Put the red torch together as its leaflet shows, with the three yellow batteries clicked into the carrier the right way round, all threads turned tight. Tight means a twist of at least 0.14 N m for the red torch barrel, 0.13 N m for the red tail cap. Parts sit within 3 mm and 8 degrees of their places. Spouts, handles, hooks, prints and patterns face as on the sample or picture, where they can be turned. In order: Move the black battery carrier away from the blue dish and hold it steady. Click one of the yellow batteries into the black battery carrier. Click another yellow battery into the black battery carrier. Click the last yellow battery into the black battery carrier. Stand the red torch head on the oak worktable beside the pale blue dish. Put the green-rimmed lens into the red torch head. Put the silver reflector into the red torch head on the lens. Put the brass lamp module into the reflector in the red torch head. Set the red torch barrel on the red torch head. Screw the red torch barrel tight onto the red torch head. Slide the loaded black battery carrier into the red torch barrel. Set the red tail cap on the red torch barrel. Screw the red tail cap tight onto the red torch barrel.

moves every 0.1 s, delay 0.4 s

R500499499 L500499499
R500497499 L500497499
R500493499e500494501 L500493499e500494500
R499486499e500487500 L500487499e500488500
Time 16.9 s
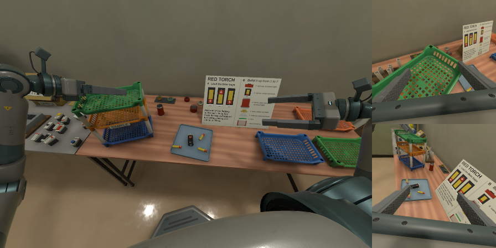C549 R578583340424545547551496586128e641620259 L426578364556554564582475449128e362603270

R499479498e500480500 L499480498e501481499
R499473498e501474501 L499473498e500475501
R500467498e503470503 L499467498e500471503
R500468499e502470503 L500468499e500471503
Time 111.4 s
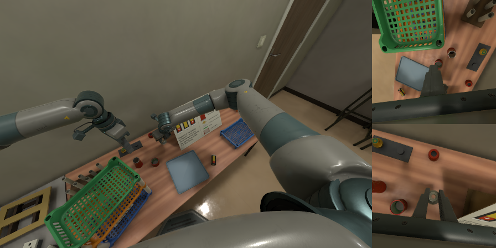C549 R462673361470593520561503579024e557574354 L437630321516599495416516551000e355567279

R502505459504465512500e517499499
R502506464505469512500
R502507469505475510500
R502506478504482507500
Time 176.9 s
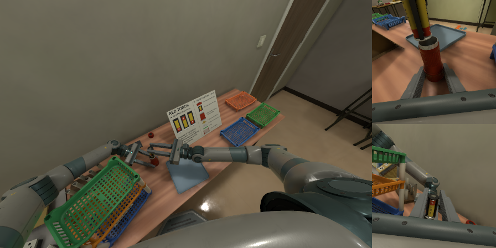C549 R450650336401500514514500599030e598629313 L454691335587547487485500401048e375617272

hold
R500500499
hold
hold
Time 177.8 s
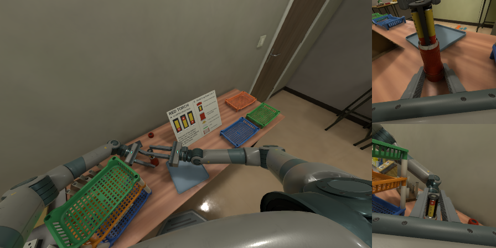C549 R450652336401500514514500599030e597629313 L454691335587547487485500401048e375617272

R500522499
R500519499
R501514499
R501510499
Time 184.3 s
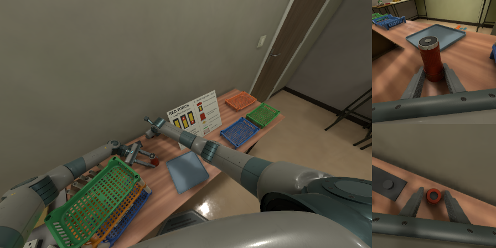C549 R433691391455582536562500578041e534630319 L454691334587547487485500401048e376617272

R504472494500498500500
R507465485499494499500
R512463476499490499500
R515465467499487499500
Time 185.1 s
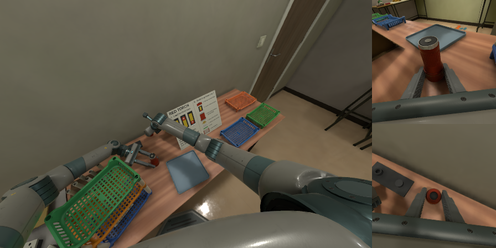C549 R436678384453583531555499583041e542630322 L454691334587547487485500401048e376617272

R524473446499478500500
R525473441499476500500
R527476437499474501500
R528481436499473502500
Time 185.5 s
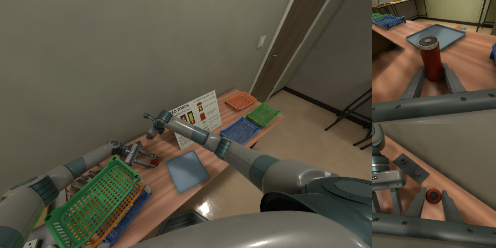C549 R442668370449584520537500593041e553630323 L454691334587547487485500401048e376617272

R525490442499476502500
R520500454499481502500
R514506467499487502500
R509507479499492501500
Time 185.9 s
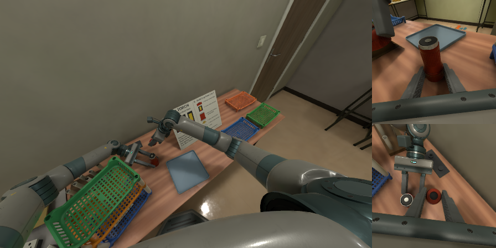C549 R450660350445583505509500600041e566630324 L454691334587547487485500401048e375617272

R505505489500495501500
hold
R501500497500499500500
hold
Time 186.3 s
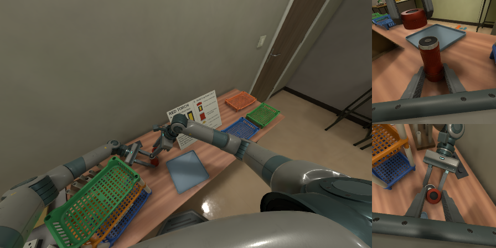C549 R456660337443582495491500600041e573630322 L454691335587547487485500401048e375617272

R501499499
hold
R500500499
R494501499
R486503498
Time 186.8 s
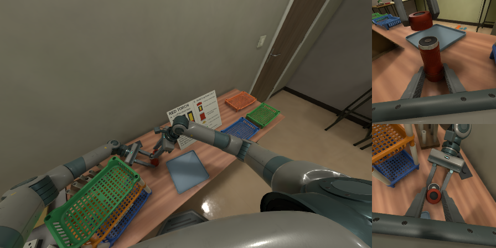C549 R456661336443582493489500599041e574631321 L454691334587547487485500401048e375617272

R481505497
R482507497
R487508498
R493509499
R498508499501500501500
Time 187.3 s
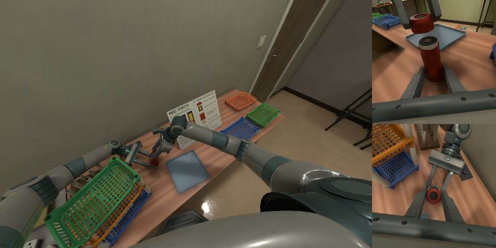C549 R453662336443582493489501599041e570631321 L454691334587547487485500401048e375617272

R500506499
hold
R501501499
hold
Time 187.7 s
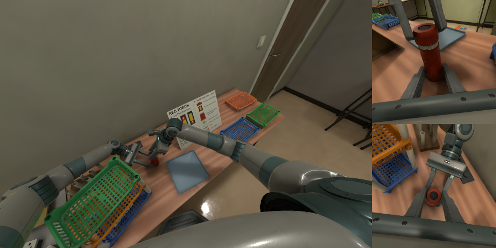C549 R449665335443582493489500599041e567632320 L454691334587547487485500401048e375617272

hold
R501500500500500500511
hold
hold
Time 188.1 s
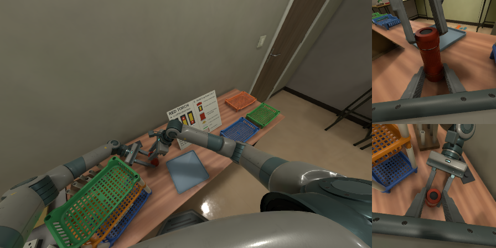C549 R449666335443582494489500599041e568633320 L454691335587547487485500401048e375617272

hold
R504495499
R511487500e506498501
R517480501
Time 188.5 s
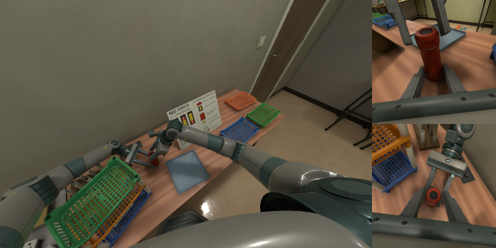C549 R449667335443582493489500599052e568633320 L454691335587547487485500401048e375617272

R522475501
R522475502504495499500
R518478501510486497500
R511484500517474495500
R503492499523464493500
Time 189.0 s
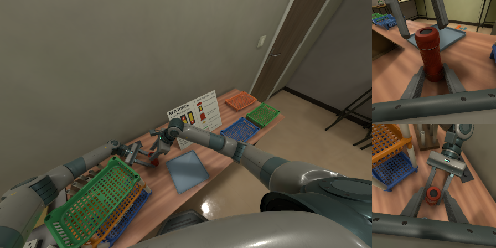C549 R453662335443582494489500599052e571632321 L454691335587547487485500401048e375617272

R498497499525457492504
R496500499526454491500
R496501499524453491500
R496501498523452491500
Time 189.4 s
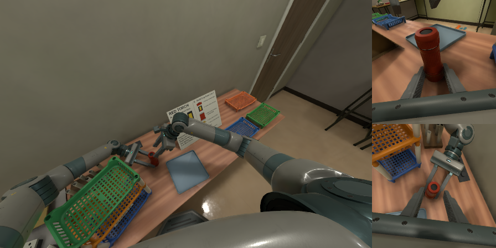C549 R458656336448585494464484592052e573624328 L454691335587547487485500401048e375617272

R497501499521451491500
R496501499520450491500
R496501499518449491500e471471517
R496501499516449490500
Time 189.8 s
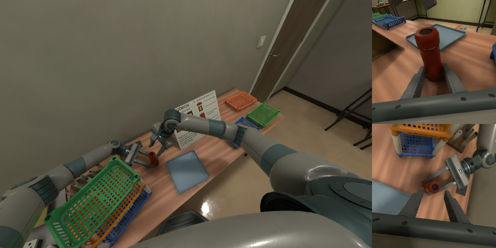C549 R456656336459591495425469558056e566613337 L454691334587547487485500401048e375617272

R496501498514448490500
R497501498513448490500
R497501499511448490500
R496501499509447490500
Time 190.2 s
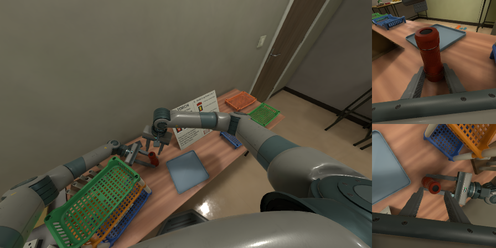C549 R455657336472596497404471498056e557603344 L454691334587547487485500401048e375617272

R496502499507449490500
R497503499506452490500e469481502
R498503499504460492500
R498502499502470494500
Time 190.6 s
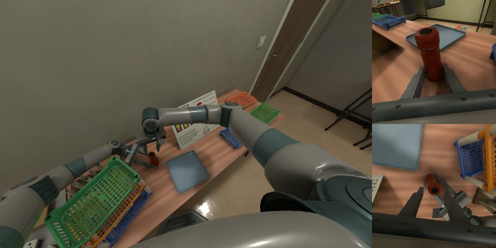C549 R453658335485599498422487439056e546592348 L454691334587547487485500401048e375617272

R500501499501481496500
hold
hold
R501499499
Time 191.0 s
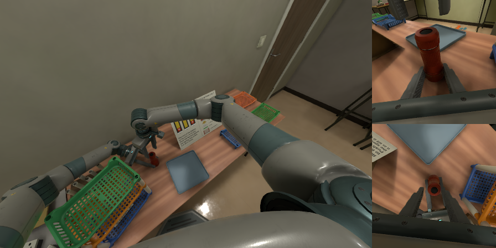C549 R452659335497600500464499407056e537587348 L454691334587547487485500401048e376617272

hold
hold
R501507498
R501515498
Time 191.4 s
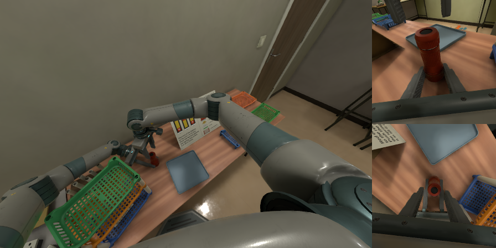C549 R451659335500600500476500403056e535586348 L454691334587547487485500401048e376617272

R501521498
R501520499
R501516499
R501511499
R501506499
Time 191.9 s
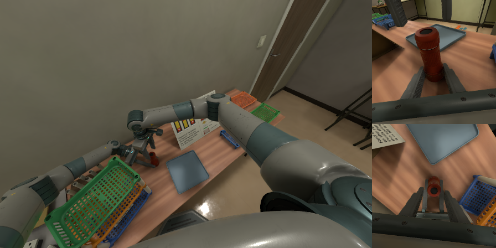C549 R451663335500600500475500403056e535588347 L454691334587547487485500401048e376617272

hold
hold
hold
R501499500500500500460
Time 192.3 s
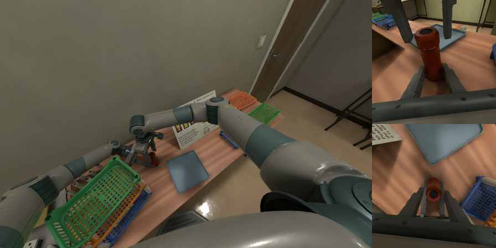C549 R451668335500600500475500403056e535590347 L454691334587547487485500401048e376617272

R501499500500500500460
R501499499500500500460
hold
R501499499500504500500
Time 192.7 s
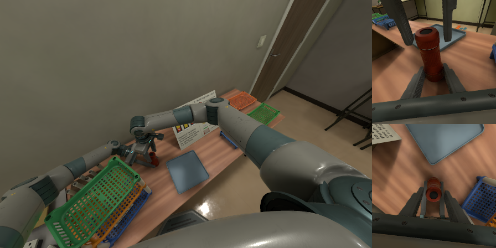C549 R451669335500600500475500403053e535591346 L454691334587547487485500401048e376617272

R501499499500522500500
R501500499500543500500e502516494
R501500499500559500500
R501500499500565500500
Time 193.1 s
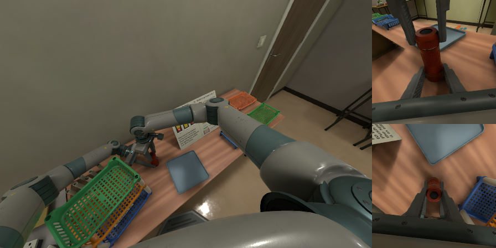C549 R451669335500600500474500403041e535591346 L454691334587547487485500401048e376617272

R501501499500566500500
R501501499500567500500
R501501499500567500500e501524488
R501501499500567500500
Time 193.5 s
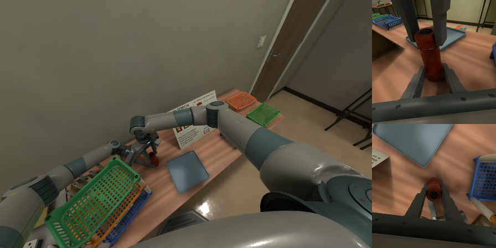C549 R451668335500600500425500434041e536596344 L454691334587547487485500401048e376617272

R501501499500567500500
R501501499500567500500
R501501499500567500500e499526484
R502501499500567501500
